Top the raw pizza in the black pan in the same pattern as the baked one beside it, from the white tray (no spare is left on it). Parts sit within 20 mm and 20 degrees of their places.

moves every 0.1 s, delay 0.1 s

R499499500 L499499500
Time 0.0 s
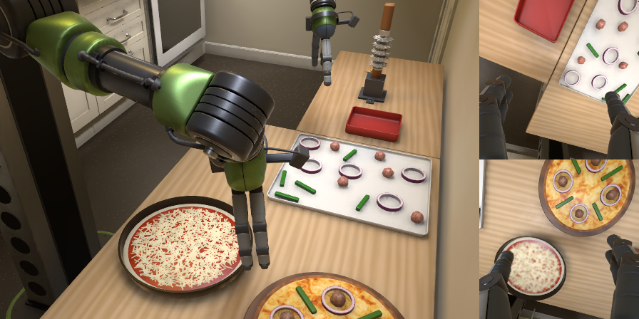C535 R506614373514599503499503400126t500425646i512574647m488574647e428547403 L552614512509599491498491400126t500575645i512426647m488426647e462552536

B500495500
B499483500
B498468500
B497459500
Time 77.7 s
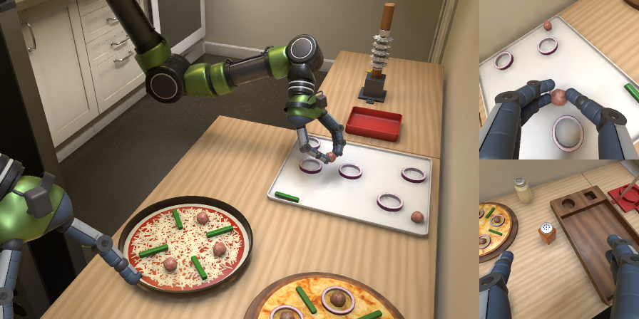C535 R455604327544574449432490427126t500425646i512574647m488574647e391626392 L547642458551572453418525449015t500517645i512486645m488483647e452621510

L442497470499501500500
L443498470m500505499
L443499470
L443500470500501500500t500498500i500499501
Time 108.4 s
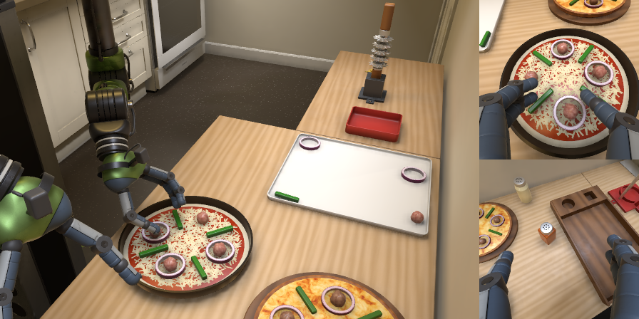C535 R455604327544574449432490427126t500425646i512574647m488574647e391626392 L469644414567569474454512412060t500539646i512462646m488462647e413629522

L561493523500494499500
L562495524500494499500
L563497524500494498500
L563498524499494498500
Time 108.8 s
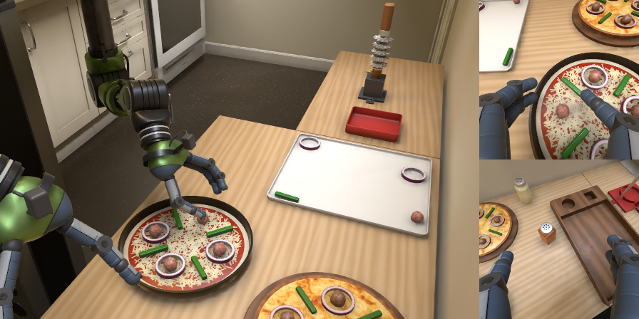C535 R455604327544574449432490427126t500425646i512574647m488574647e391626392 L491642422569569479460512409060t500539646i512462646m488462647e415629517

L563499524500494499500
L562499524500495499500
L562500523500495499500
L562500523500495499500
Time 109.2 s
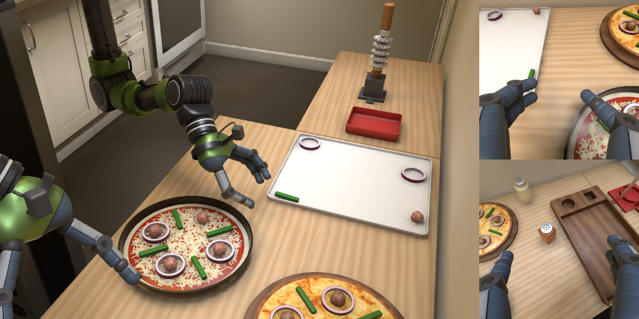C535 R455604327544574449432490427126t500425646i512574647m488574647e391626392 L514642430571568483466512407060t500539646i512462646m488462647e422628512

L563500523500495499500
L563501524500495499500
L562502524500495499500
L562502524500495498500
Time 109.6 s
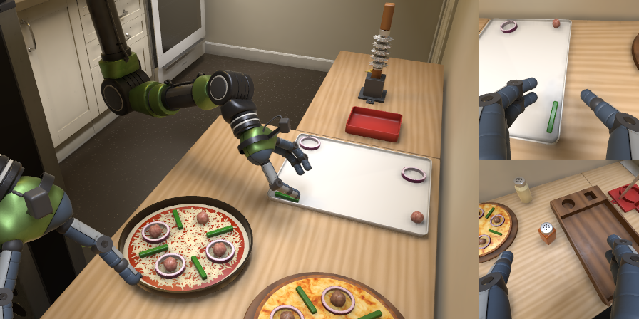C535 R455604327544574449432490427126t500425646i512574647m488574647e391626392 L537642438573568487472513405060t500539646i512462646m488462647e433626507

L562502524500495498500
L562502524500495499500
L562503523500496499500
L562503523500496499500
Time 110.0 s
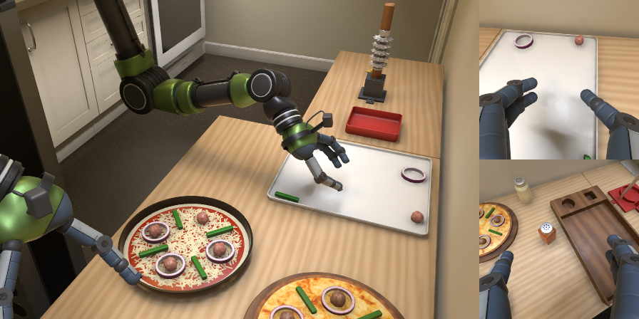C535 R455604327544574449432490427126t500425646i512574647m488574647e391626392 L562644447574567492478513403060t500539646i512462646m488462647e447622503

L562504523500496499500
L562504524500496499500
L562505524499497499500
L559505523499497499500
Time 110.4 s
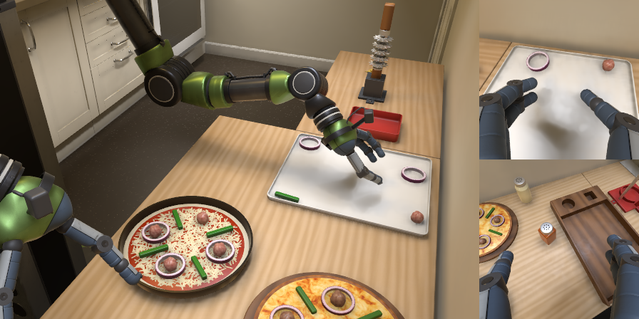C535 R455604327544574449432490427126t500425646i512574647m488574647e391626393 L582646454575566495482513402060t500539646i512462646m488462647e464613502

L553504521500497500500
L542503517
L531502512
L517501507
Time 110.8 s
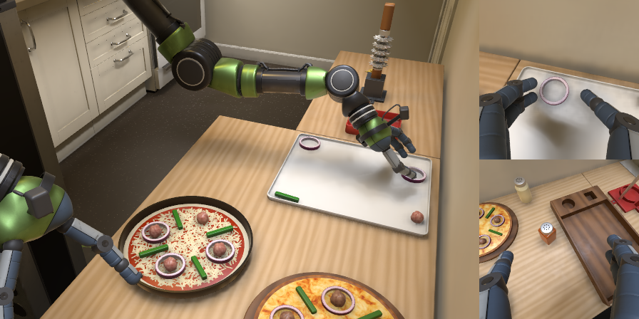C535 R455604327544574449432490427126t500425646i512574647m488574647e391626393 L600648461575566497485513402060t500539646i512462646m488462647e478602502

L507500503
hold
hold
hold
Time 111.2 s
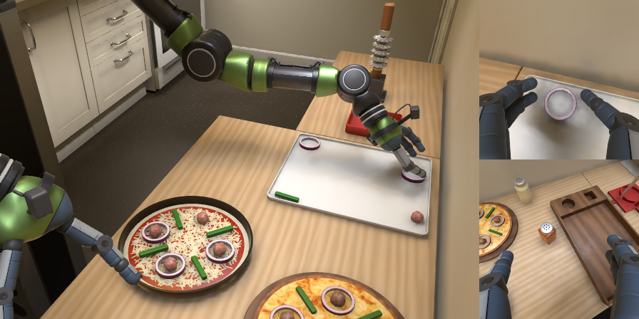C535 R455604327544574449432490427126t500425646i512574647m488574647e391626393 L604648462575566497485513402060t500539646i512462646m488462647e481600502

L499506501
L499513501
L498517501
L499515501
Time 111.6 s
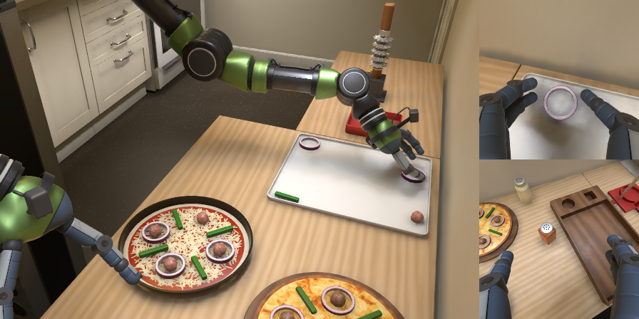C535 R455604327544574449432490427126t500425646i512574647m488574647e391626393 L604652462575566497485513402060t500539646i512462646m488462647e481600502

L499511501
L499507500
hold
Lt500501500
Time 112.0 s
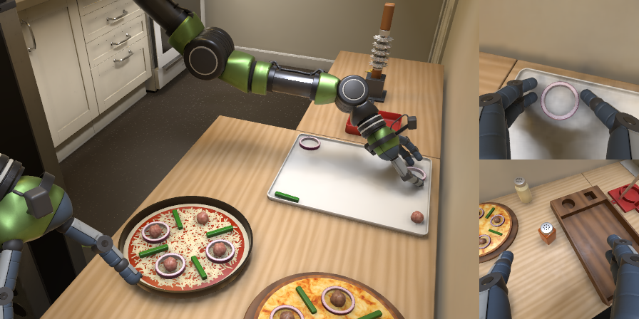C535 R455604327544574449432490427126t500425646i512574647m488574647e391626393 L604655462575566497485513402059t500539645i512462646m488462647e482599501

L498502501500500500500
Lt500496500i500504500m500505499
Lt500488500i500512500m500512499
Lm500512499
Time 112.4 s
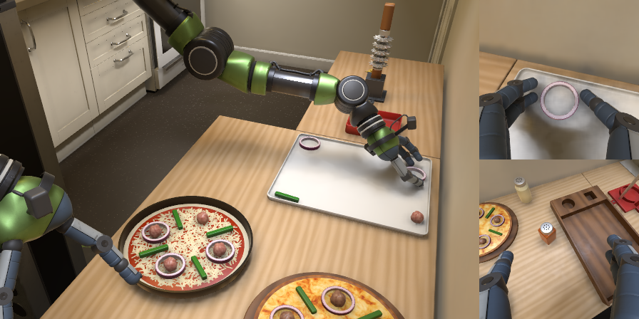C535 R455604327544574449432490427126t500425646i512574647m488574647e391626393 L604655462576565497486512402052t500535645i512466646m488466646e482599501

Lt500488500i500512500m500512500
Lt500499499i500499500m500502499
L499502501t500498499i500497500m500503499
L499501501
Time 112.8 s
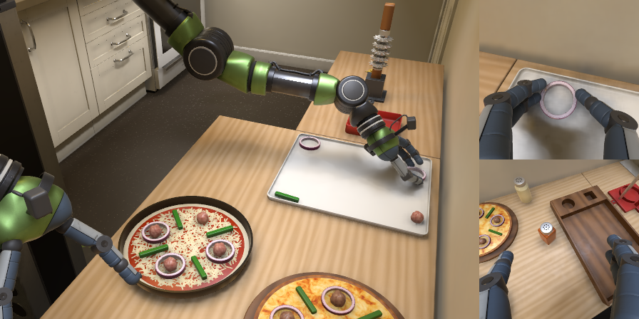C535 R455604327544574449432490427126t500425646i512574647m488574647e391626393 L604655462576565497486512402045t500532645i512472646m488467647e482599501

L498494501t500495499i500502499m500508499
L497486500
L488478497500501500500
L475476492
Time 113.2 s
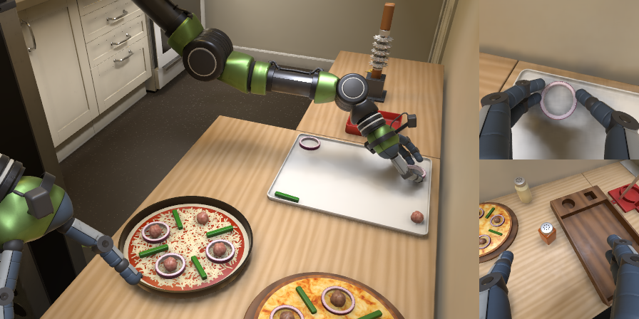C535 R455604327544574449432490427126t500425646i512574647m488574647e391626393 L603651462575566497485513402044t500532645i512473646m488468647e480601502

L458479487500502500500
L447482483500503500500
L440487481500503500500
L437490479500503500500
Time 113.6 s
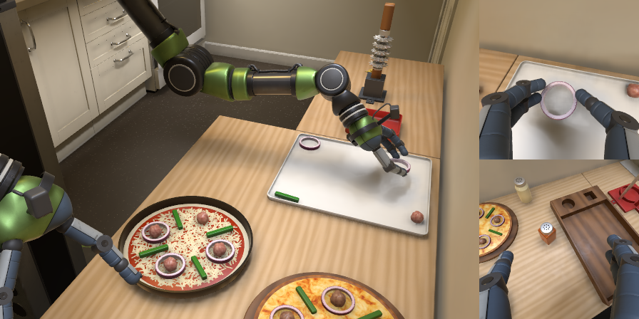C535 R455604327544574449432490427126t500425646i512574647m488574647e391626393 L586645456575566495482512402043t500532645i512473646m488468647e465613502

L436493479500503500500
L436494478500503500500
L436496478500503500500
L435497478500503500500
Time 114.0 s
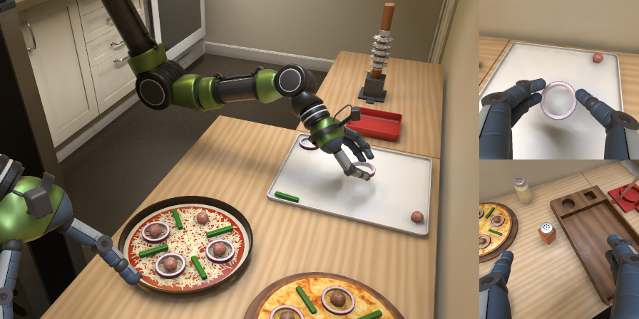C535 R455604327544574449432490427126t500425646i512574647m488574647e391626392 L563643448575566492479513403043t500531645i512473646m488468647e448622504

L435498479500503500500
L435498479
L436499479500502500500
L436500479500503500500
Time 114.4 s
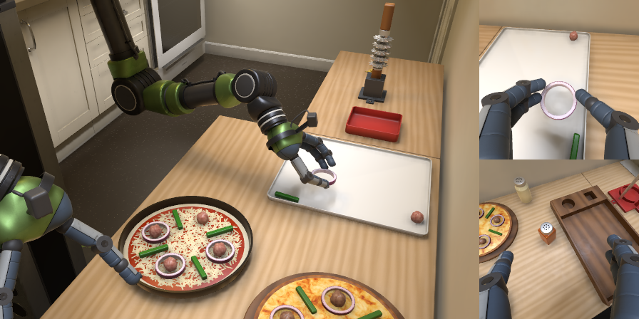C535 R455604327544574449432490427126t500425646i512574647m488574647e391626392 L540642440575566490476513404043t500531645i512473646m488468647e432627507

L436501479
L436501479500503500500
L436502479
L436502479499503500500
